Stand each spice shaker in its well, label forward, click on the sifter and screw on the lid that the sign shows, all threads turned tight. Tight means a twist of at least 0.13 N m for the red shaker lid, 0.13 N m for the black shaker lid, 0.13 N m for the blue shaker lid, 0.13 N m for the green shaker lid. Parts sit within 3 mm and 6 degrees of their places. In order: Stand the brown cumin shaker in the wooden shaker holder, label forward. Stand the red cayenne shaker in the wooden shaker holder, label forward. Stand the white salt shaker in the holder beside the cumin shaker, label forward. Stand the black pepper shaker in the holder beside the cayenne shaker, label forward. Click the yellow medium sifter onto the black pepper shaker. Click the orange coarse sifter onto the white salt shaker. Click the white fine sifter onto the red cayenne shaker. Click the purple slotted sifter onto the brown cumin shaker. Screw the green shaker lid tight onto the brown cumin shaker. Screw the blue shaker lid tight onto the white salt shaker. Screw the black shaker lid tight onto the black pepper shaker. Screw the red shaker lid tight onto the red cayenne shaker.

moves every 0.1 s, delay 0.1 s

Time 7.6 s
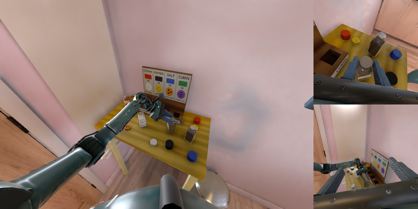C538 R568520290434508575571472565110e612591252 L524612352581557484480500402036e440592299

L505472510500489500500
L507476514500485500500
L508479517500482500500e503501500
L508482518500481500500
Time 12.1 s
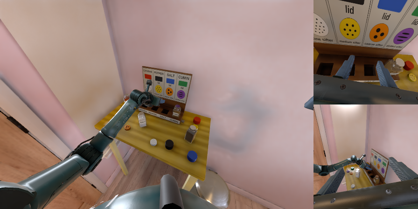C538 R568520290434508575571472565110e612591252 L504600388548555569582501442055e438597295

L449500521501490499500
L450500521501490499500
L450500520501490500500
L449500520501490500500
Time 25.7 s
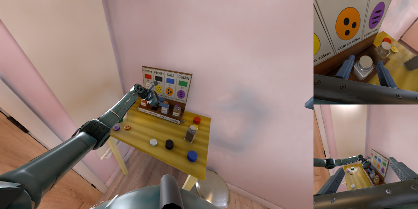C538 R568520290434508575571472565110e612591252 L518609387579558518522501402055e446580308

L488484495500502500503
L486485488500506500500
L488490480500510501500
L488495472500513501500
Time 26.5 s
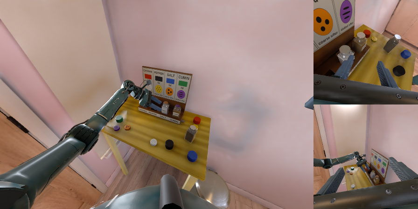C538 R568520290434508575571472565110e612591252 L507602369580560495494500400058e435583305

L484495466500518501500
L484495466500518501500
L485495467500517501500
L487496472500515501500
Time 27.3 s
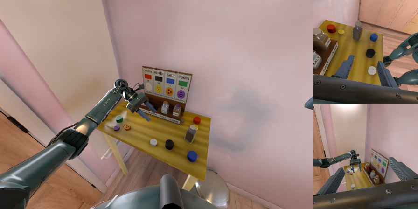C538 R568520290434508575571472565110e612591252 L496598347571561465456499410058e426585302

hold
B500500499
B500502492
B501504480
B502507465
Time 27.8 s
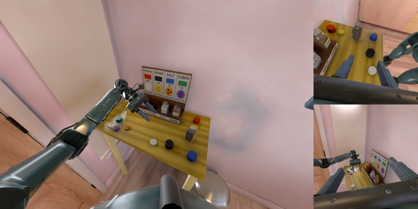C538 R568520290434508575571472565110e612591252 L496599347571561465455500410058e425585302

B502510451
B502512441
B503514433
B504514429
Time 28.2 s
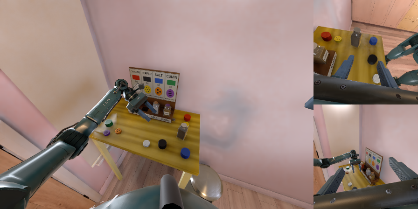C538 R568520290434508575571472565110e612591252 L496599347571561465455500410058e426585302

B504515425
B504514428
B503514432
B503512440
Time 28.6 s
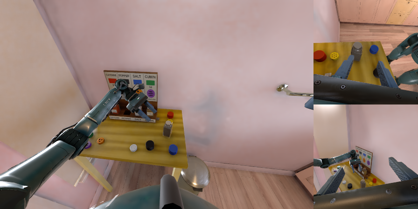C538 R568520290434508575571472565110e612591252 L496599347571561465455499410058e426585302

B502510450
B502507462
B501504477
hold
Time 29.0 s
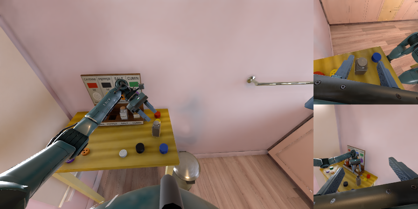C538 R568520290434508575571472565110e612591252 L496599347571561465455499410058e426585302

hold
L500501500 B500500500
L500508499
L500517498500499500500
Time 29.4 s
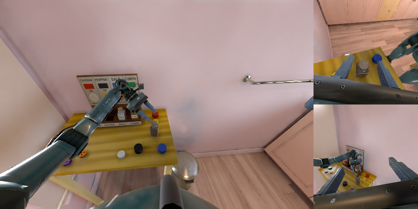C538 R568520290434508575571472565110e612591252 L496599347571561465456500410058e426585302

L502524497
L506526497
L507522497
L505515497
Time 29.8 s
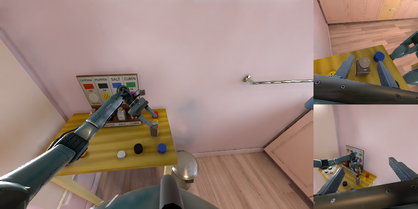C538 R568520290434508575571472565110e612591252 L497608346571561465456500410058e426588300

L502508498
hold
hold
L500500500500500500460
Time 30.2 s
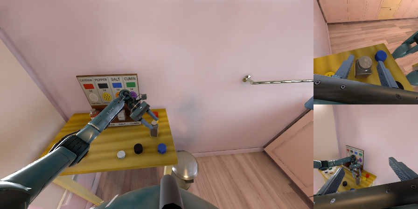C538 R568520290434508575571472565110e612591252 L499612345571561465456500410058e426590299

L500500500500500500460
L500500500500500500460
L500500500500500500460
L500500500500500500463
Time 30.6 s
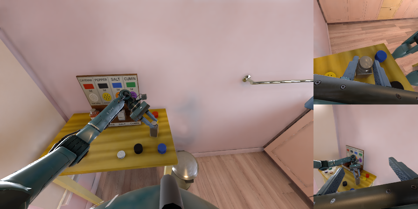C538 R568520290434508575571472565110e612591252 L499612345571561465456500410037e426590299

hold
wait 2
L499487502500497500500
L497475503500493500500
L493470505500488500500
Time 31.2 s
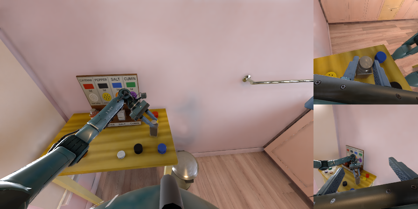C538 R568520290434508575571472565110e612591252 L498608346572561467459500409036e426590298

L489471507500484499500
L488473508500481499500e483503490
L488475508500481500500e484503490
L489477507500481500500e485502491
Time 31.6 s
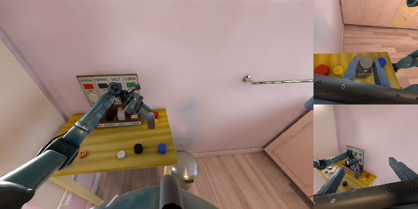C538 R568520290434508575571472565110e612591252 L494597349578561486483500402036e418590296

L488477508500481500500
L488479508500481499500
L487480508500481499500
L487481508500481500500
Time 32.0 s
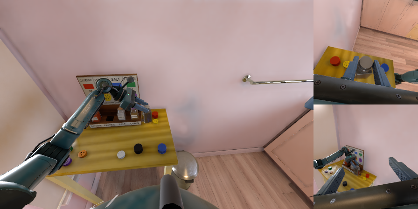C538 R568520290434508575571472565110e612591252 L489587352579561509511500401036e412590292

L487481508500481500500
L486482508500481500500
L486483508500481500500
L486484508500481499500e495498498
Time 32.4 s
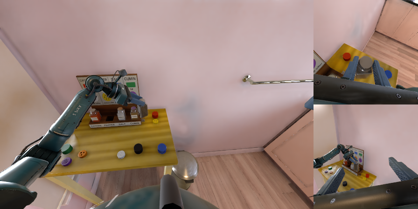C538 R568520290434508575571472565110e612591252 L483579356573561531539501408036e406588290

L486484507500482499500e497499499
L486486507500481500500
L486486507500481500500
L485487507500481500500
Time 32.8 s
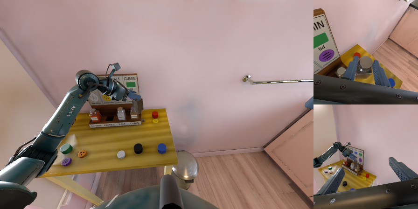C538 R568520290434508575571472565110e612591252 L477572359562560551563501422036e404587289

L484487507500481500500
L485488507500481500500
L485490506499481500500
L485491505500481500500
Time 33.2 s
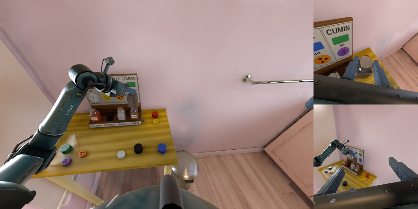C538 R568520290434508575571472565110e612591252 L471567362545560566582501443036e404585291

L484491506500481500500
L484492506500481500500
L484493505500481500500
L484494505500481500500e501490508
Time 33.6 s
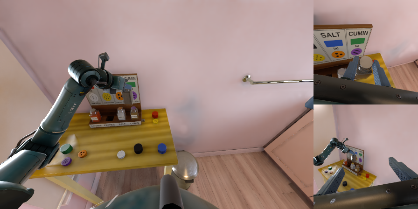C538 R568520290434508575571472565110e612591252 L463563365522560577596500472036e406583294

L484494505500481500500e494482508
L483495505500481500500e489477507
L483497504500481500500e490476507
L483498503500481500500e492477507
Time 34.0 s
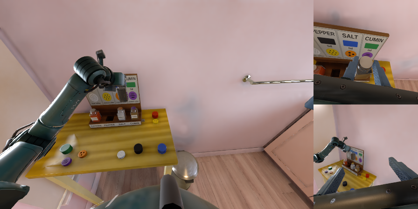C538 R568520290434508575571472565110e612591252 L457562367503560580600500497036e404577297

L484499503500481500500e496478508
L484501503500481500500e498479508
L484502503500481500500e499479508
L484503503500481500500e499479507
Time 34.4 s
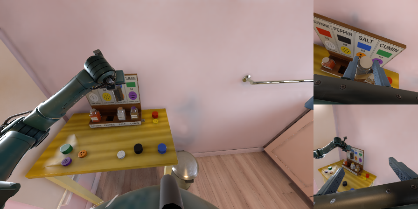C538 R568520290434508575571472565110e612591252 L450562368480560578597500525036e401567300

L484505503500481500500e501480507
L484507502500481500500e503482507
L484509502500481500500e504483507
L485511502500481500500e504486506
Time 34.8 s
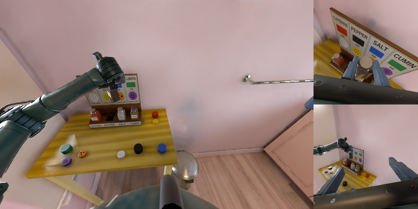C538 R568520290434508575571472565110e612591252 L442565370456560567584500554036e402557304

L485513501500481500500e505487506
L485515501499481500500e505485506
L485517501499481500500e505481506
L485520501500481500500e506480506
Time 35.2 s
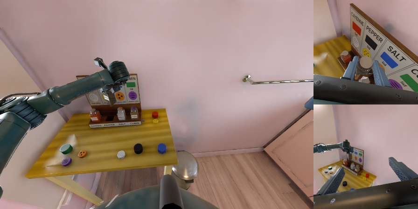C538 R568520290434508575571472565110e612591252 L436570371441560554568501573036e404553306

L485522500500481500500e506485505
L486526500500481499500e511493507
L487530500500481500500e513500507
L487535500500481500500e514501507
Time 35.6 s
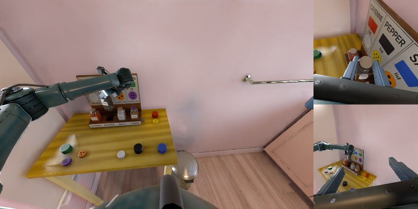C538 R568520290434508575571472565110e612591252 L429581371428560535544500590036e407546308

L487537500500482500500e515502507
L489534501501485500500e514502506
L492530500501488500500e514501506
L496518500e510500505
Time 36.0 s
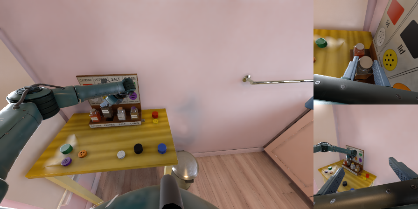C538 R568520290434508575571472565110e612591252 L424596371421559517521500598036e414547311

L499505500500498499500
hold
hold
L501503500499501501500
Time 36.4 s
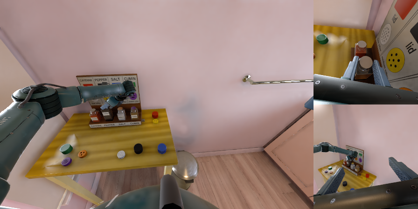C538 R568520290434508575571472565110e612591252 L423599371421560514517500599036e416547312

L501507500e503500501
L501510500e502499500
L501509500e503499501
L500506500e502500501
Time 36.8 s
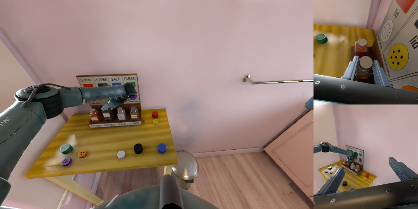C538 R568520290434508575571472565110e612591252 L424603371421559514518500598036e417547313

hold
L500500500
hold
L500501500
L500507500
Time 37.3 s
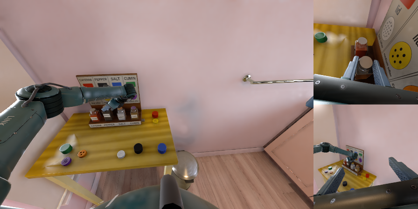C538 R568519290434508575571472565110e613590252 L424603371421560514518501598036e417547313

L500513500
L500513500
L500510500500501500519
hold
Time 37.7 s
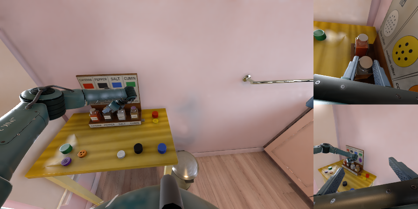C538 R568519290434508575571472565110e613590252 L424607371421560514518501598036e418549313

L500502500500500500500
L500500500
hold
hold
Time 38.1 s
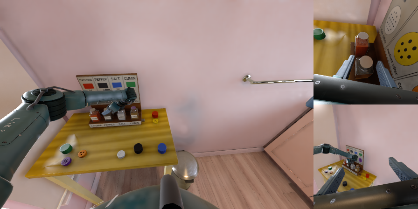C538 R568519290434508575571472565110e612590252 L424608371421560514518501598055e418550313

L507489499
L516478498500502500500
L528472499500508500500e507475504
L537472500500513500500e512466504
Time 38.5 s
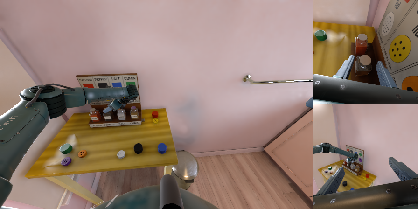C538 R568519290434508575571472565110e612590252 L428602371421560516521501598055e419548313

L543479500500516500500e517472505
L546489500500517500500e516488504
L546500500500517501500e518497504
L546506500500518500500
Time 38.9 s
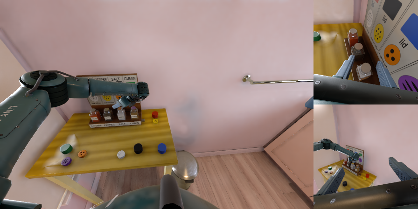C538 R568520290434508575571472565110e612591252 L447595370427560534543501590055e425538315

L546512500500518500500
L547516499500518500500
L547521499500518500500
L546524500500518500500
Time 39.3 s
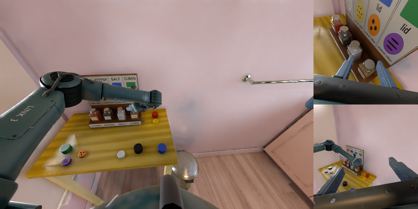C538 R568519290434508575571472565110e612591252 L469602370441559554568501573055e437540317

L546527500501518500500
L546530499501517500500
L545531498500517500500
L542531498500516500500
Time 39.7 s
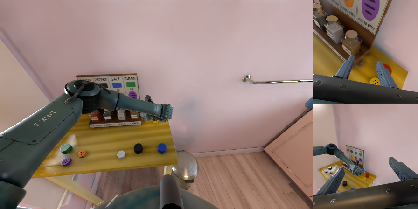C538 R568519290434508575571472565110e612591252 L487613369454559567583501556055e445546317

L535527499500514500500
L526521499500510500500
L514512499500505500500
L505504500
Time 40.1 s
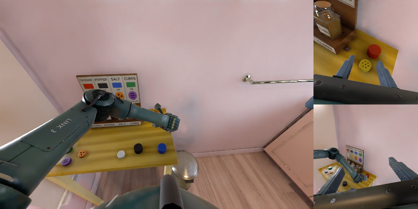C538 R568519290434508575571472565110e612591252 L500624368467559574591501541055e454553316

hold
hold
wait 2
L498510504500501499500
L496521508e503510498
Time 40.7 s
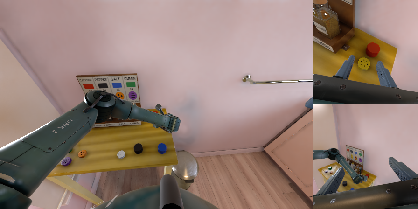C538 R568519290434508575571472565110e612591252 L501624368467559574592501540055e455554316

L495524509
L497518508
L499511504
hold
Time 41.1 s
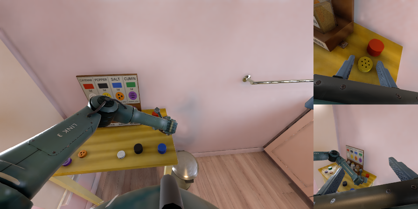C538 R568520290434508575571472565110e612591252 L499633372468559574592500540055e456559314

hold
L499499500500500500460
L499499500500500500460
L500500500500500500460
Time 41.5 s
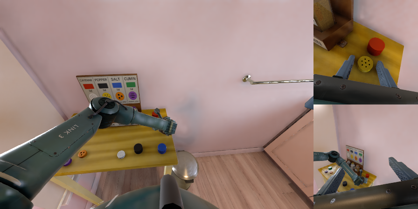C538 R568520290434508575571472565110e612591252 L499634372468559574592500539047e456559314

L500500500500500500460
L500500500500500500490
L500500500500500500490
L500500500500500500490
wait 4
L500486500
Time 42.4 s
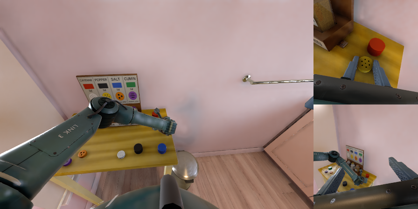C538 R568520290434508575571472565110e612591252 L499633372468559574592500539036e456559314

L499471500
L494458500
L487452500
L478452500
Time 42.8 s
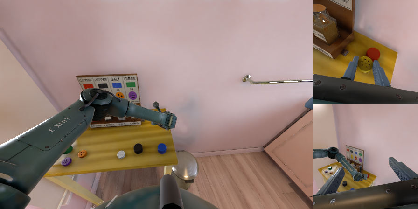C538 R568520290434508575571472565110e612591252 L497620372468559574592500539036e452552316

L470457500e467466501
L460465500
L454473500
L449482500
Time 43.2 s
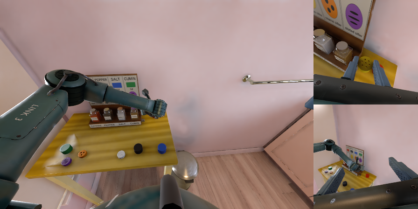C538 R568520290434508575571472565110e612591252 L480601372468559574592500539036e432536316

L447489500
L446494499e454490484
L445498499e456491481
L445502499e458497479
